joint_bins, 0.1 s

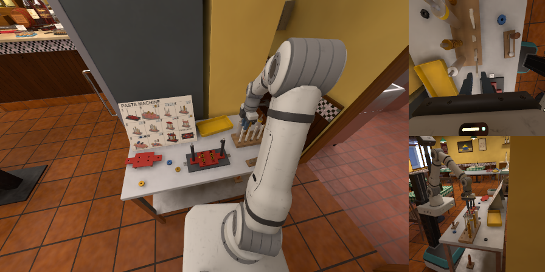R joints 12 24 107 0 49 -112, 551 -105 178, 0 0 -100, -99 -17 0, 19. Torso joints 532. Base. Camera 2 147 721, 66 -3 -75, -4 -100 0

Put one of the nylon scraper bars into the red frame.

128 131 129 128 125 128 45 128 128 128 128
